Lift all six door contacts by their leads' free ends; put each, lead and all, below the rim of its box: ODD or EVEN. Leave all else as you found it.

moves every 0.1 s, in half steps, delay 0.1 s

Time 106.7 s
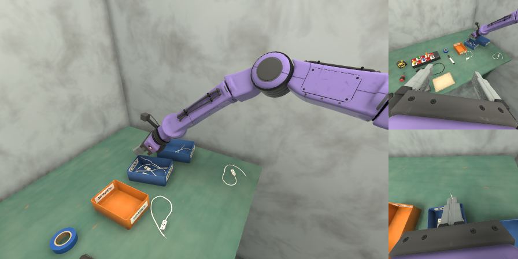C531 R444615397426565518521497598000e550532367 L509536237447552567583519552094e593508137

R552562481492500486500
R525570493493500488500
R506562498495500491500
R500538500
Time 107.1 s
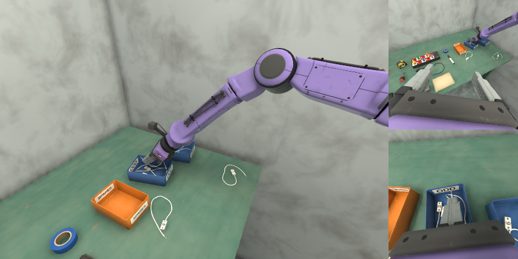C531 R453623394431570516521499598000e551530368 L510536237447552567583519552094e593508137

hold
hold
R502502499
hold
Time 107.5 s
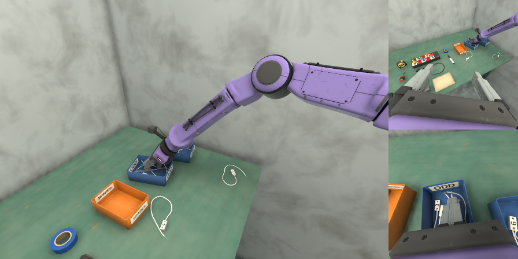C531 R453627394432572515521500598000e550533368 L509536237447552567583519552094e593508137

R499504498500500500520
hold
hold
hold
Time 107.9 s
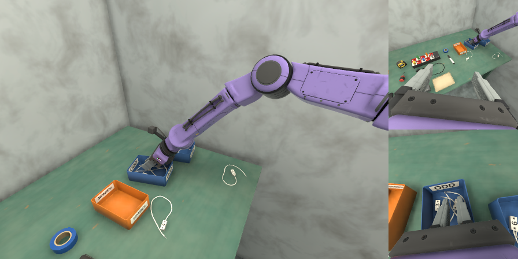C531 R452628394432572515521500598020e550533368 L509536237447552567583519552094e593508137

hold
R503498500
R512490498
R529472495
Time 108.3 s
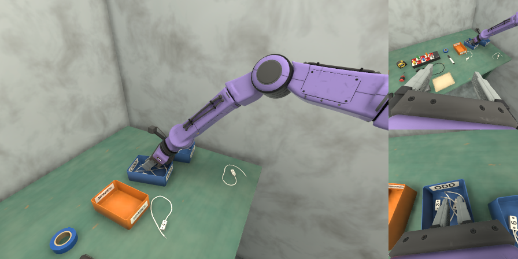C531 R453627394432572515521500598020e550533368 L509536237447552567583519552094e593508137

R545452489
R564438484
R581432479
R596440472e560394508
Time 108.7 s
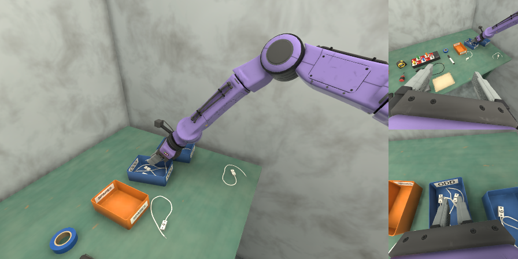C531 R461618392432571515521500598020e555522370 L509536237447552567583519552094e593508137

R602450467e564402503
R601462463
R594470463
R574478471
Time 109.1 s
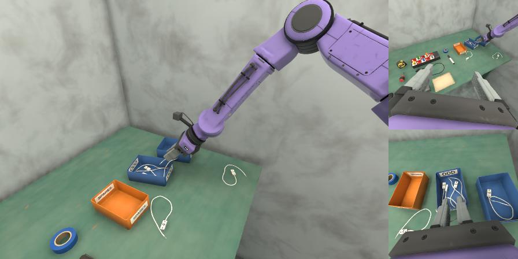C531 R478609386432571515521500598020e566506372 L509536237447552567583519552094e593508137

R552484481
R528494490
R512498496
R503502497
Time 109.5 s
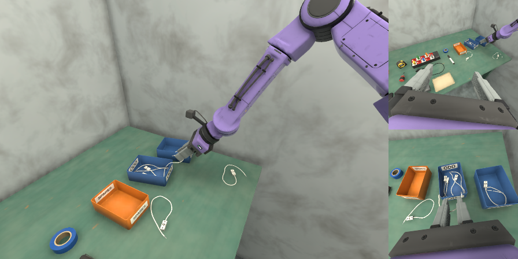C531 R487606383432571515521500598020e573499372 L509536237447552567583519552094e593508137

hold
hold
hold
R500490500
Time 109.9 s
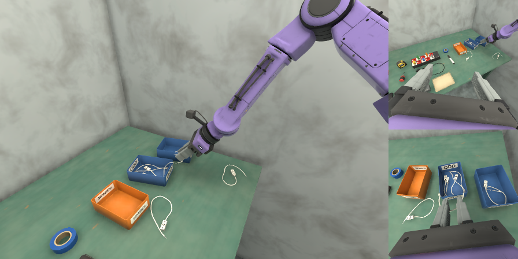C531 R487606383432572515521500598020e573499372 L509536237447552567583519552094e593508137

R500478500
R500468500
R500468500
R500478500
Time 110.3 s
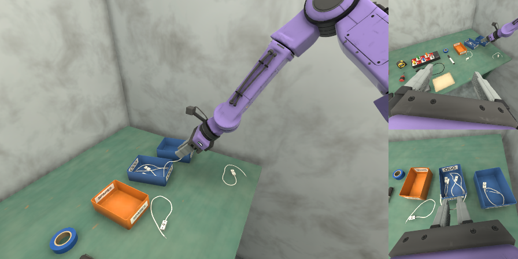C531 R487603383432572515521500598020e574496371 L509536237447552567583519552094e593508137

hold
R500500500
hold
hold
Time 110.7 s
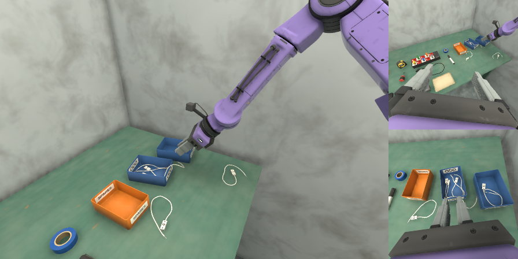C531 R487600383432572515521500598020e575494369 L509536237447552567583519552094e593508137

R498504501506494495495
R500506503514488492500
R498510507522480485500
R498512507525474483500
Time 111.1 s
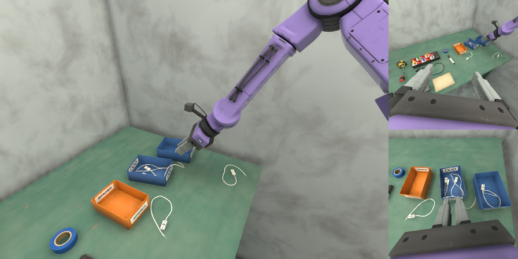C531 R487600383433573516517495598015e573494368 L509536237447552567583519552094e593508137

R498514510528472480500
R499514511528470480500
R500514510526468479500
R499514508526468479500
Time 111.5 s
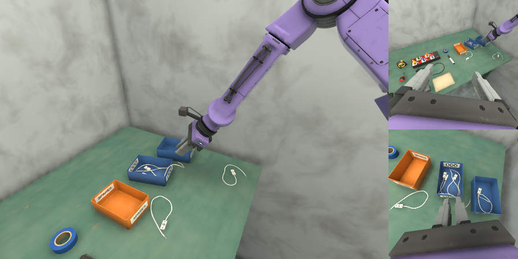C531 R487603385439578517498477597015e568492363 L509536237447552567583519552094e593508137

R500516510525468477500
R500514510525468477500
R500514510524466478500
R500514510522466480500
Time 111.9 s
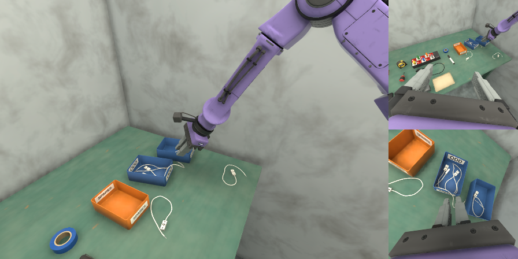C531 R487605387447583518476465590015e562492359 L509536237447552567583519552094e593508137

R502516512521464478500
R502516512519464479500
R503516513518464478500
R502516512518464478500
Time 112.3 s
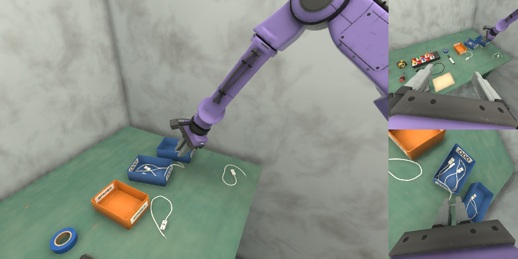C531 R487607389454587518452458577015e560494358 L509536237447552567583519552094e593508137

R503514513516462479500
R504516512516462479500
R503514513515462480500e510516525
R503514513514462479500e510520525
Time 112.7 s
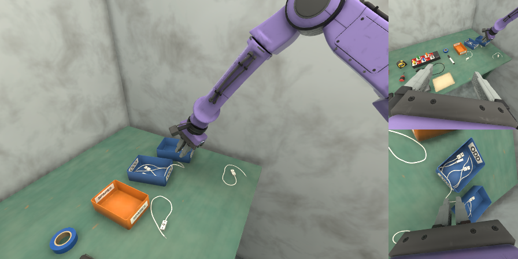C531 R488610391461591518431459559015e559496360 L509536237447552567583519552094e593508137

R503514513512460480500
R504514515511460478500
R506514513509460480500
R506514513509460480500
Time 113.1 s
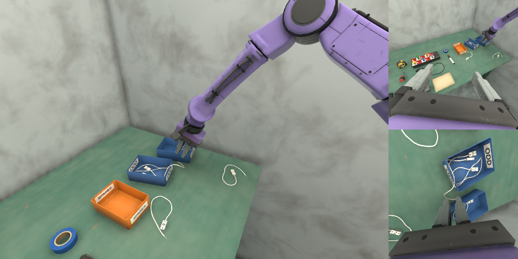C531 R488612393469594516414465537015e560500364 L509536237447552567583519552094e593508137

R506516513508458481500
R504514515508458481500
R504514515505458481500
R505514516503458482500
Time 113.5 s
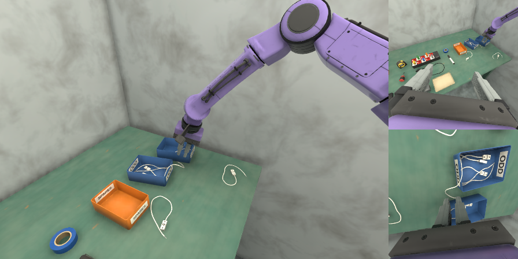C531 R489614396477596514404475513015e562506369 L509536237447552567583519552094e593508137

R505514516502458483500
R504516515502458483500
R503532510497460480500
R502548506491466476500
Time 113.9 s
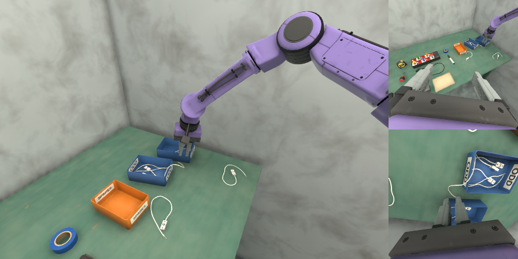C531 R490616398483598511402484490015e563512373 L509536237447552567583519552094e593508137

R501562504490476478500
R500566503491484482500
R500564500493492488500
R502558499494498492500
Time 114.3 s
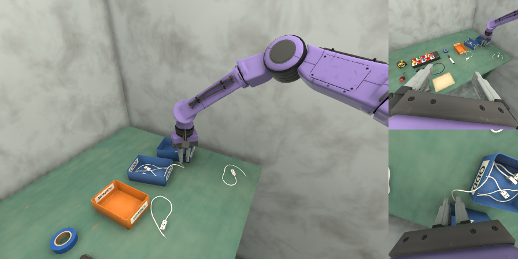C531 R490626399496600503404497473015e558523373 L509536238447552567583519552094e593508137

R500548500496500495500
R500540500497500497500
R498526501
hold
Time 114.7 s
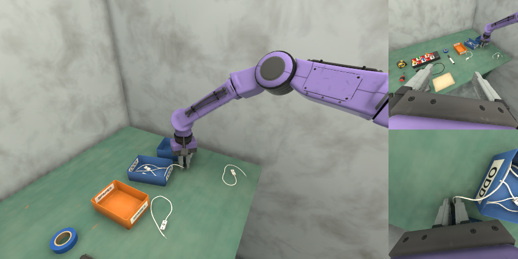C531 R490634399500600500404500473015e553531370 L509536237447552567583519552094e593508137

hold
hold
hold
R500506500500500500497
R500506500500500500497
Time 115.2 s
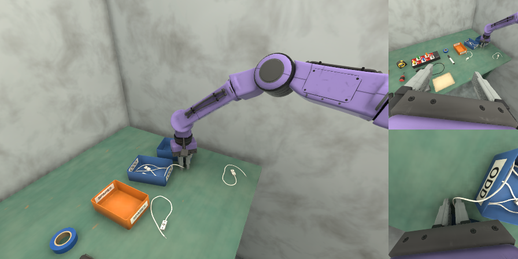C531 R490635399500600500404500473015e552533370 L509536237447552567583519552094e593508137

R500506500500500500497
hold
R498506501500500500497
hold
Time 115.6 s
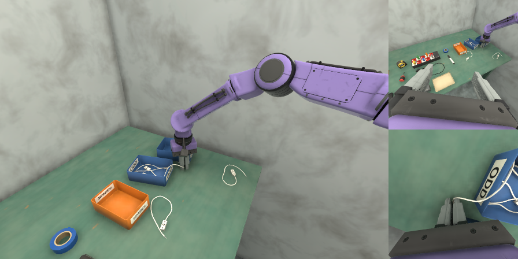C531 R490635399500600500404500473008e552533370 L509536237447552567583519552094e593508137

R498506501500500500497
hold
hold
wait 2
R498492501501498502500
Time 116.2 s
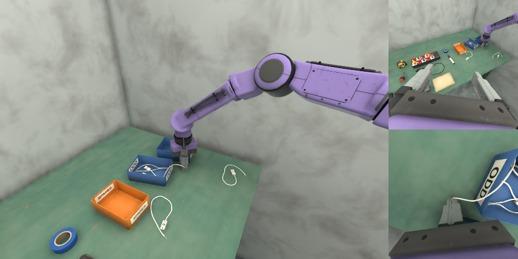C531 R490635399500600500404500472000e552533370 L509536237447552567583519552094e593508137

R498476501503498503500
R497450500502496506500
R496428498503492507500
R489422499506484508500
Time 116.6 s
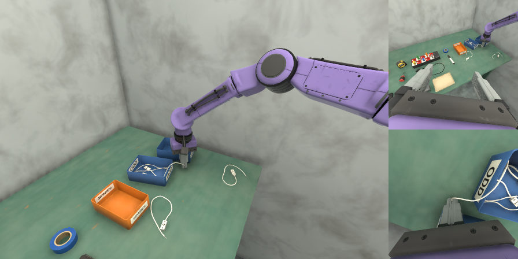C531 R490631399499600501404499471000e554529371 L509536238447552567583519552094e593508137

R482430499510476510500
R471454503512468511500
R464476503513464513500
R460490504514460512500e508500504
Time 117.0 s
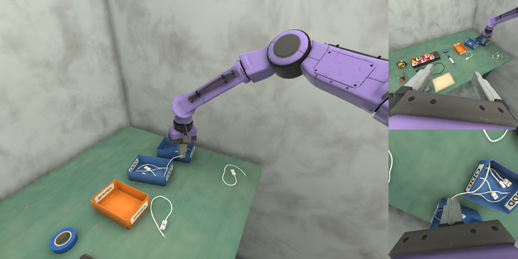C531 R487618399492600505409495459000e559520373 L509536237447552567583519552094e593508137

R460494504516460513500e503502503
R461492506517460512500
R459492507517460512500
R457494504517460512500
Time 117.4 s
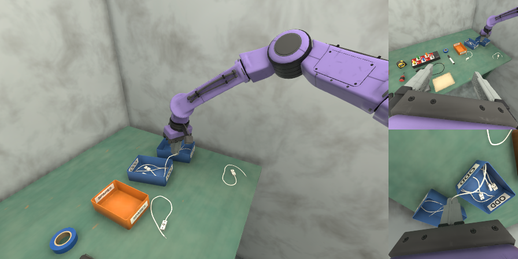C531 R480616400483598511422493438000e559521373 L509536237447552567583519552094e593508137

R451496503517462512500
R444500501519462511500
R438504499520462509500
R435508496522462508500
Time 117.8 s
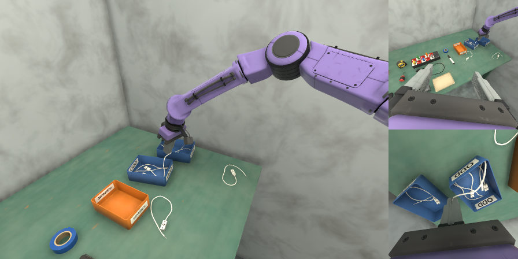C531 R472615401473595516439496421000e557522372 L509536237447552567583519552094e593508137

R431508494523462510500
R428508494523462510500
R428508494523462510500
R431508494522462508500
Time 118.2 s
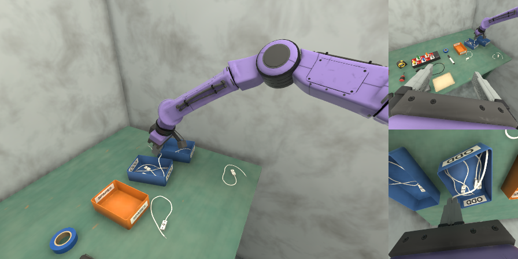C531 R460616400464591521459505409000e551526367 L509536237447552567583519552094e593508137

R441510491523464507500
R476514483521466504500
R511516476520470502500e513472510
R534514475514476499500
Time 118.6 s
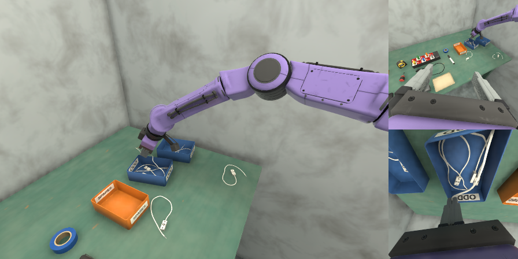C531 R450618398456586524480517403000e546532363 L509536237447552567583519552094e593508137

R535512482510484500500
R522508490
hold
hold
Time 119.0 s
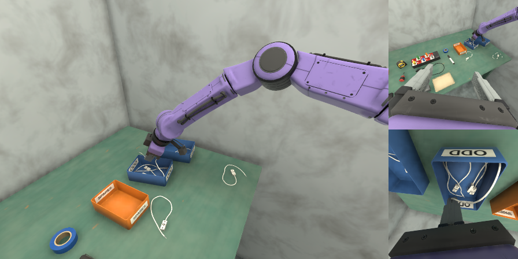C531 R455619395453585525491523403000e549526365 L509536237447552567583519552094e593508137

hold
hold
R498502501505492496500
R496504501508484494500
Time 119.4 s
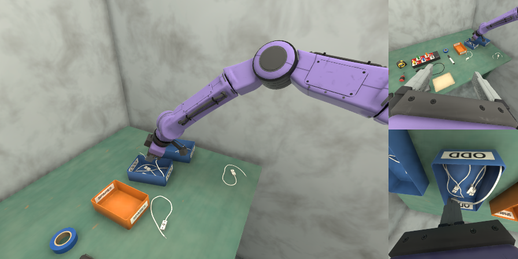C531 R456620394453585525492524403000e549525365 L509536237447552567583519552094e593508137

R493506501514474492500
R490506500517466489500
R490506500520462487500
R490504500520462487500
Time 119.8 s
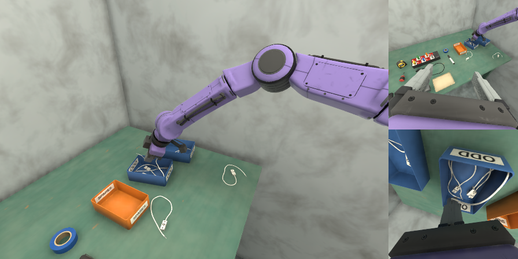C531 R455620394454585525506531405000e548527365 L509536237447552567583519552094e593508137

R490506500520462487500
R488506502518462488500
R488506502518462488500
R488506502520462489500
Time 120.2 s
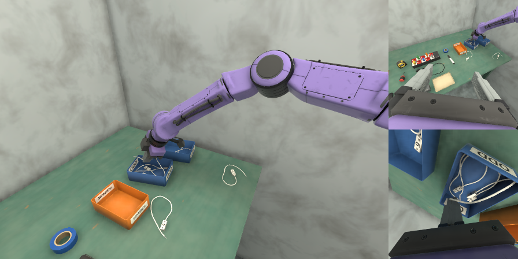C531 R453621394455586524530540413000e548531365 L509536237447552567583519552094e593508137

R487504500520462489500
R487506500518460488500
R487510500518460488500
R489516499521460488500
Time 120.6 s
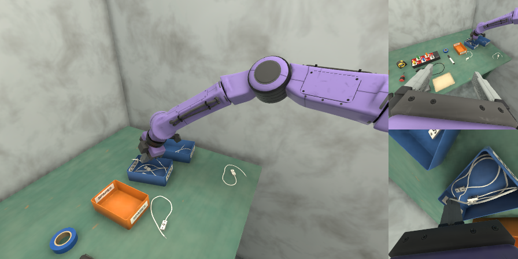C531 R451622395456587523555547431000e547534364 L509536237447552567583519552094e593508137

R490522498520462489500
R490526498520462489500
R490528500520462489500
R489530499520462489500
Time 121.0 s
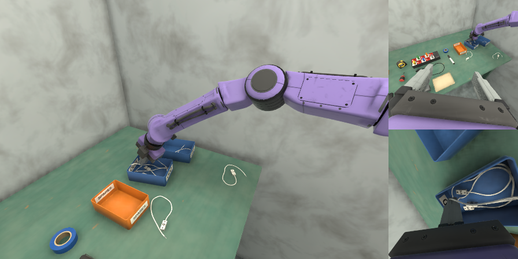C531 R449625394456587523572549452000e545538362 L509536237447552567583519552094e593508137

R492526499518466491500
R493520498513474494500
R496512501507484497500
R497506500
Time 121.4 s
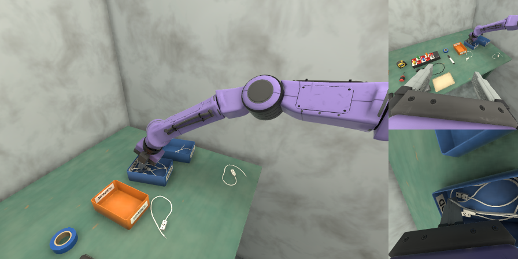C531 R448629394456587523582549472000e543543359 L509536237447552567583519552094e593508137

hold
hold
hold
hold
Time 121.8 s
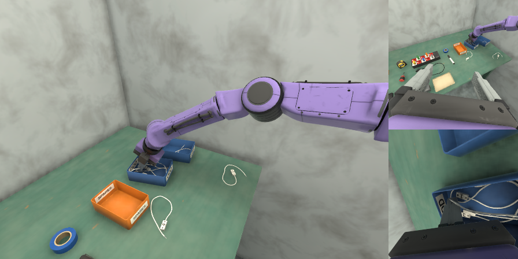C531 R448629394456587523583549473000e543544359 L509536237447552567583519552094e593508137

hold
hold
hold
hold
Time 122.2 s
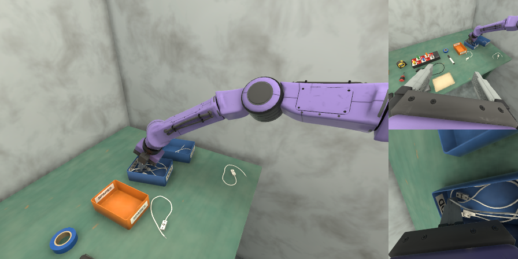C531 R448629394456587523583549473000e543544359 L509536237447552567583519552094e593508137

hold
hold
hold
hold
